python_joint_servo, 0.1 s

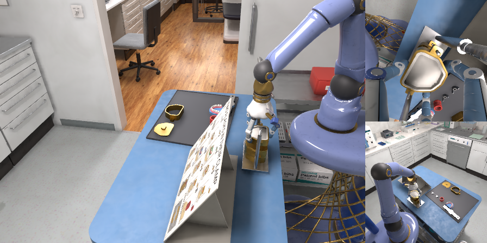R joints -51 13 -24 123 7 45 23, 372 175 116, 0 -1 -100, 100 0 0, 76, tips 0 -47 146, 40 24 146, -39 23 146. Torso joints 571. Base. Camera 437 1064 779, 19 -80 -57, -98 -21 -4
arm.servo_j([-0.891, 0.227, -0.417, 2.154, 0.123, 0.788, 0.399])
arm.gripper.move(0.076)
arm.move_thumb(0.000, -0.047, 0.146)
arm.move_index(0.040, 0.024, 0.146)
arm.move_middle(-0.039, 0.023, 0.146)
torso.move(0.571)
base.move(0.000, 0.000, 0.000)

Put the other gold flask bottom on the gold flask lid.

arm.servo_j([-0.914, 0.234, -0.445, 2.161, 0.139, 0.775, 0.382])
arm.gripper.move(0.062)
arm.move_thumb(0.000, -0.019, 0.139)
arm.move_index(0.006, 0.004, 0.133)
arm.move_middle(-0.006, 0.003, 0.134)
